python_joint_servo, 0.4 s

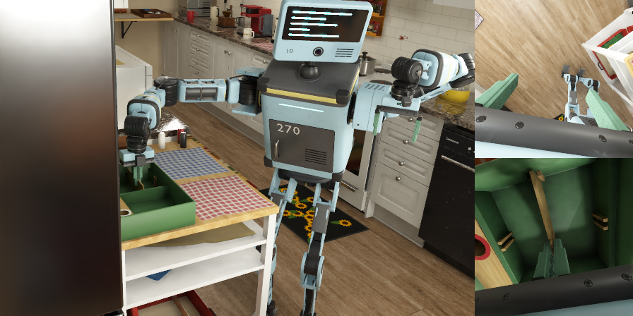R joints 117 58 -101 75 -87 81 -36, 560 -464 55, 1 0 -100, -79 61 -1, 3. L joints 23 125 25 117 131 -92 36, 351 357 325, 0 0 -100, 0 -100 0, 110. Torso joints 429. Base. Camera 1952 424 848, -86 -32 -39, -37 93 6
right.servo_j([2.040, 1.014, -1.768, 1.304, -1.511, 1.421, -0.632])
right.gripper.move(0.003)
left.servo_j([0.400, 2.181, 0.436, 2.035, 2.290, -1.607, 0.624])
left.gripper.move(0.110)
torso.move(0.429)
base.move(0.000, 0.000, 0.000)

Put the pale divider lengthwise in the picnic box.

right.servo_j([2.039, 1.014, -1.768, 1.304, -1.511, 1.421, -0.630])
right.gripper.move(0.024)
